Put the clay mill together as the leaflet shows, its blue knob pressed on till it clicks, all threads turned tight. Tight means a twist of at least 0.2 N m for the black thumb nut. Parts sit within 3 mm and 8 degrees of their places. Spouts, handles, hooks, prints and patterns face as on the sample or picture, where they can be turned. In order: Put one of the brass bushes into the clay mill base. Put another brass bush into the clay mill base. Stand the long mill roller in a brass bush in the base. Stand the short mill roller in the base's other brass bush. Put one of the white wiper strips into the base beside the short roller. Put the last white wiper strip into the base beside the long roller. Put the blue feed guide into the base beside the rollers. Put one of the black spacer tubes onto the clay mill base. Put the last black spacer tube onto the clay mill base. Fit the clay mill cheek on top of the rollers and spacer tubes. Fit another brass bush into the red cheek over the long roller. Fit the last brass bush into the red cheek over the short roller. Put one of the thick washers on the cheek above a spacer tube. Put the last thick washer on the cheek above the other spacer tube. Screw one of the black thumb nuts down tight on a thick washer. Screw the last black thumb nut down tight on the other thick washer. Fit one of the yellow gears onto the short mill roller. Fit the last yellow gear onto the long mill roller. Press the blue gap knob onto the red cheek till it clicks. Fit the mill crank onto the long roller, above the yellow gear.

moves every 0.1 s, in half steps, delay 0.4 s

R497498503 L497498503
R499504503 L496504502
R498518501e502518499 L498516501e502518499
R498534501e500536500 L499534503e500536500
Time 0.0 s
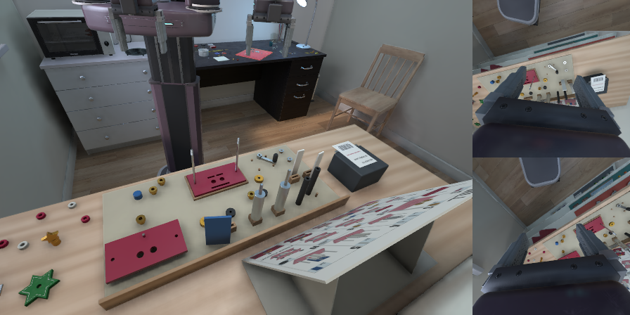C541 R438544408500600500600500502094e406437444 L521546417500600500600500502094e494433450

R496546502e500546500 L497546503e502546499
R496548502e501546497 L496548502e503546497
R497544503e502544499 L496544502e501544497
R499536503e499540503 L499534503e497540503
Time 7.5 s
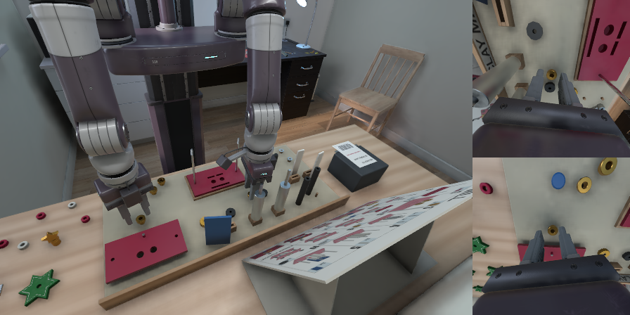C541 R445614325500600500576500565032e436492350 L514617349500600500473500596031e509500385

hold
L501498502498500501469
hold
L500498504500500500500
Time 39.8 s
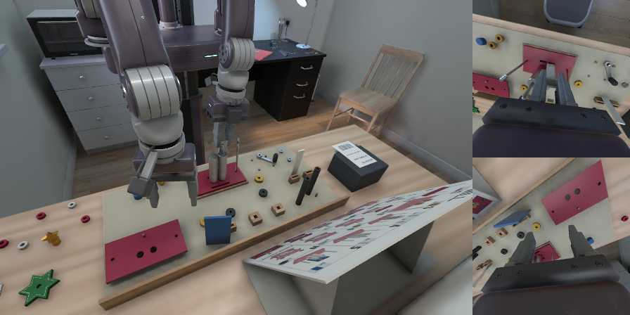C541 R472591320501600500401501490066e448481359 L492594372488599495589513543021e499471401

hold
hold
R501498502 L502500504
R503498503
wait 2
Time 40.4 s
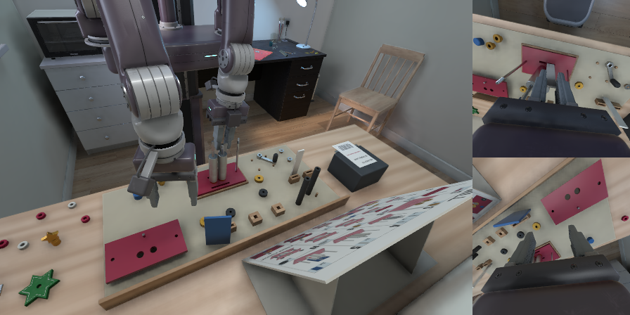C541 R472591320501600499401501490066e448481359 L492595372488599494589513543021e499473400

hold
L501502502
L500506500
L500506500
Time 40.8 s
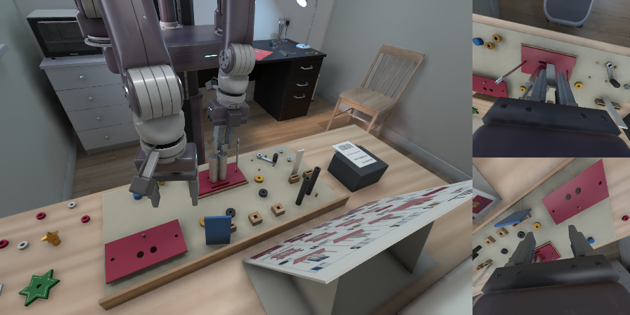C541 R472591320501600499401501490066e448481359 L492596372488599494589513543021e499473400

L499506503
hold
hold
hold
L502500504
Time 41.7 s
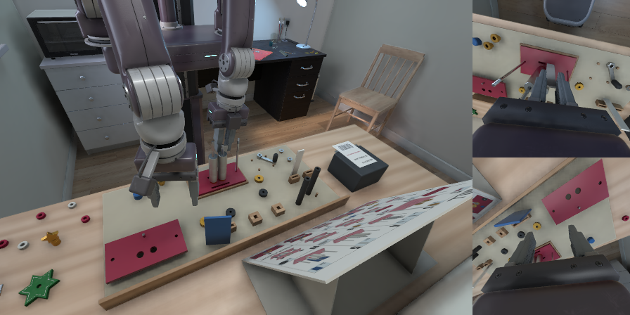C541 R472591320501600499401501490066e448481359 L492597372488599494589513543021e499474399

L489510496507500486500
L494506496508500492500
L498502496508500499500
L501500497
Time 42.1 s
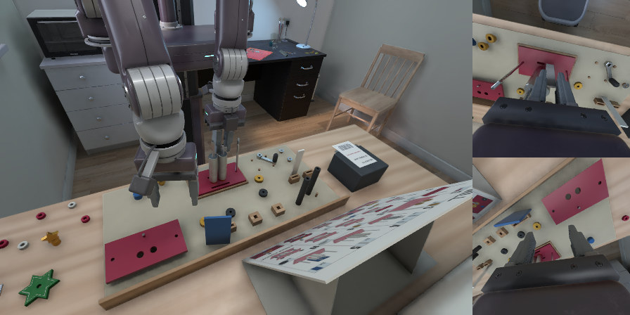C541 R472591320501600499400501490066e448481359 L491598371495600497590506544021e496474396

hold
hold
L501500502500500500510
L501500502500500500506
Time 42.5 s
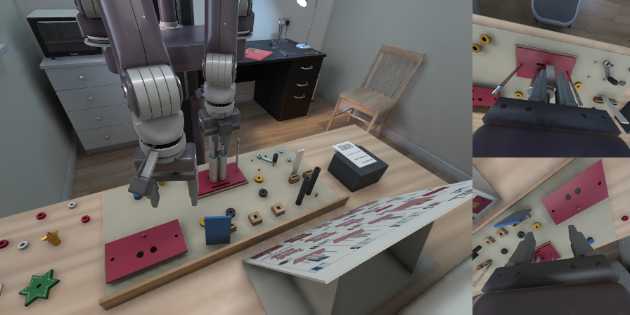C541 R472591320501600499401501490066e448481359 L490600370499600503590499544021e492476393

hold
L501488502
L499472503
L499446503
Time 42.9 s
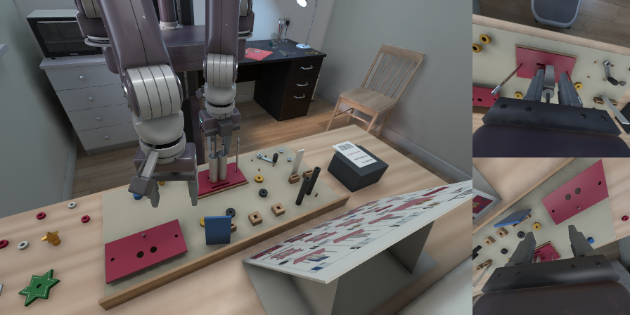C541 R472591320501600499401501490066e448481359 L490600370499600504590500544031e493476393

L503426503
L524418505
L547422508499500498500
L574454509
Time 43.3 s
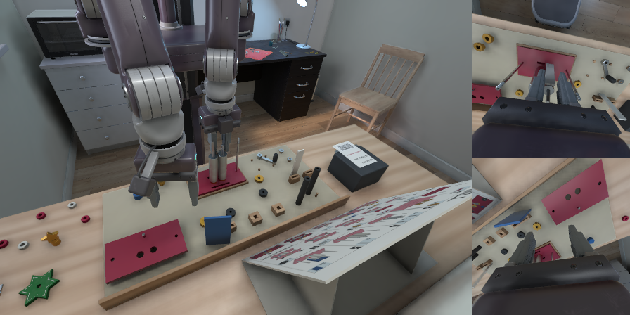C541 R472591320501600500401501490066e448481359 L490596370499600504590500544027e493474394

Re500504500 L594490509500500500500e560490502
L601512510e565506493
L603520511497502499500
L601522512
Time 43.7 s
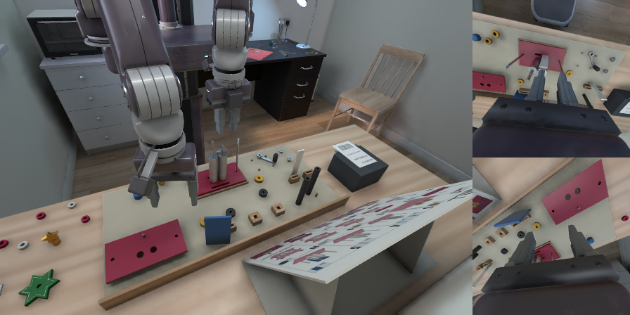C541 R472591320501600500401501490066e448481359 L497580370499600502590500543027e496462402

L601520512
L601522512498500496500
L600524513
L587524510499502498500
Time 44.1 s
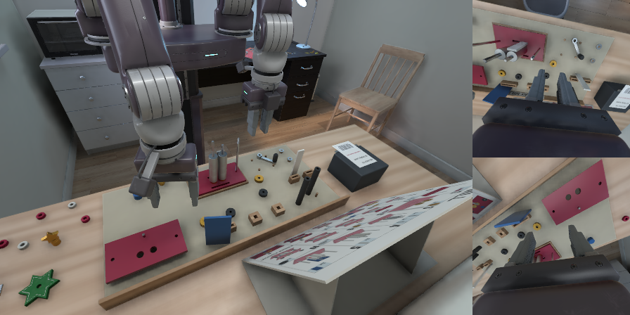C541 R472591320501600499401501490066e448481359 L518582372498600501590501543027e510462403

L569524509499502498500
L544524507
L524520505
L510512502
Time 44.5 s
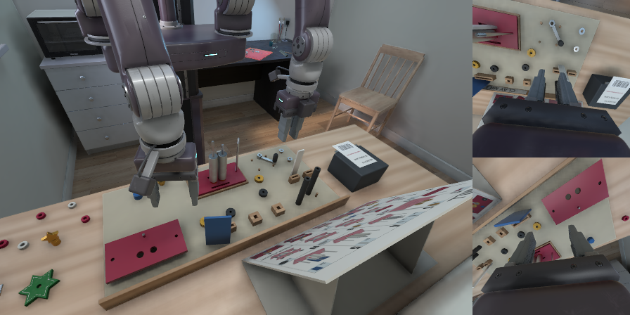C541 R472591320501600499401501490066e448481359 L539587374499600501591501542027e524467403

hold
hold
hold
hold
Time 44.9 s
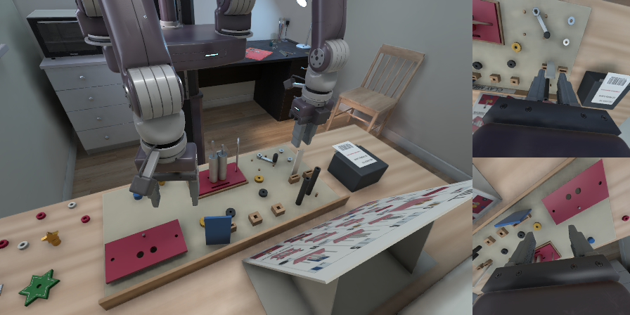C541 R472591320501600499401500490066e448481359 L547592375499600501591501542027e531472403

L498506501499500498503
L497516499497498499500
L498520501
L499518503500500500500
hold
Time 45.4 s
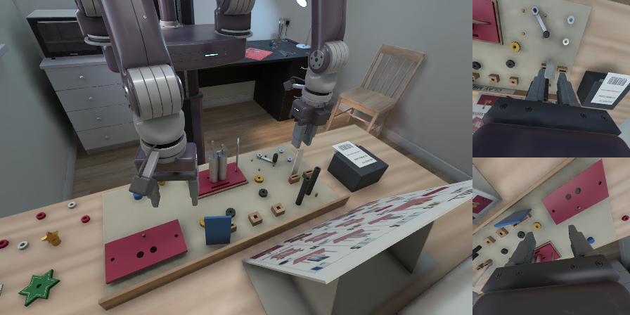C541 R472591320501600499401500490066e448481359 L548593374500600500591500542029e531473403

L498502501
L498498501
hold
hold
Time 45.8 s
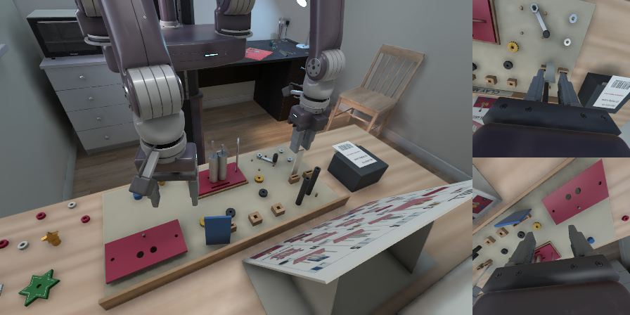C541 R472591320501600499401500490066e448481359 L547597374500600500591500542030e532476402

hold
L498498501500500500470
hold
L499498503
hold
L499492503
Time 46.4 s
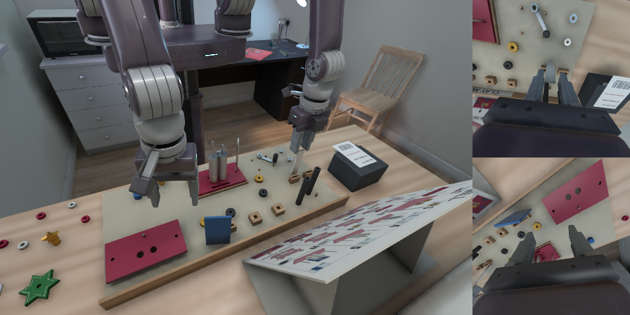C541 R472591320501600499401500490066e448481359 L547597374500600500591500542025e532476401

L498480501
L496460502
L495440502
L475432502
L441438506501500497500
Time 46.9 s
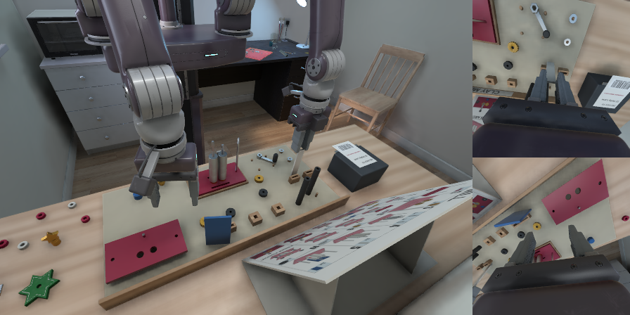C541 R472591320501600499401500490066e448481359 L547596374500600500591500542021e532476402

L414452514503498497500
L400464522505498496500
L397472528505500496500
L399476533503500497500
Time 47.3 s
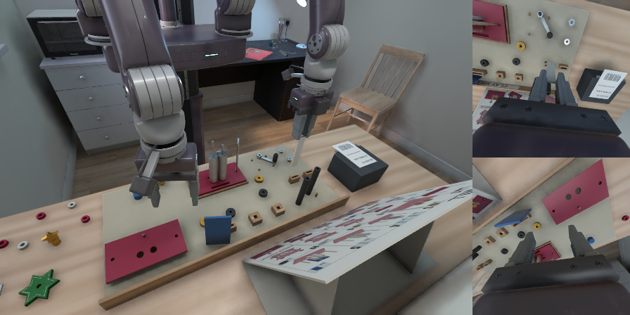C541 R472591320500600499401500490066e448481359 L544584374501600499591500542021e528467406

L399476533503500497500
L398474527503500497500
L396476513
L395476496504500498500
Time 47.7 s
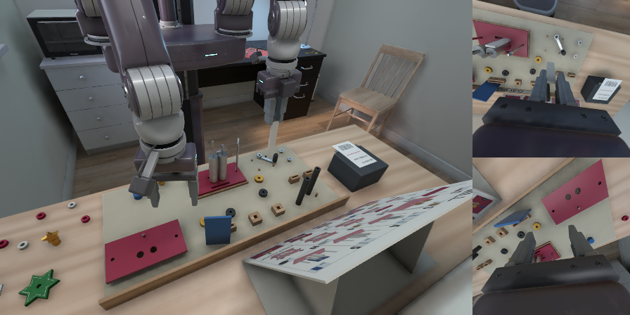C541 R472591320501600500401500490066e448481359 L523576379505600502590495543021e514458409

L402474475503498497500
L411474452503498497500
L424486437
L440504428501500497500
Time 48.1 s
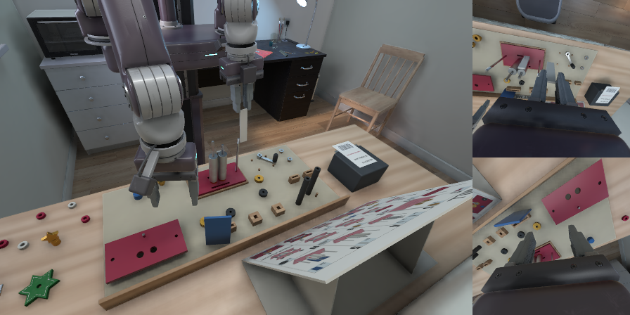C541 R472591320501600499401500490066e448481359 L502571383508600503590491543021e499452413

L458536440501500497500
L480576469
L494594492
L500588500
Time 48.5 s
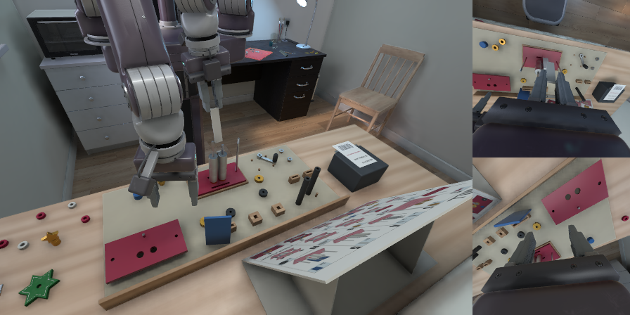C541 R472591320501600499401501490066e448481359 L484567372511599506589487543021e487453411

L501570502
L501550502
L501528502
hold
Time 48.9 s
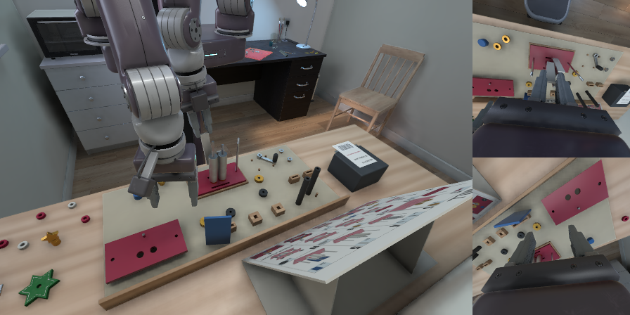C541 R472591320501600499401501490066e448481359 L480583366513599507589486543021e482465401

hold
hold
L503504501
L504508500
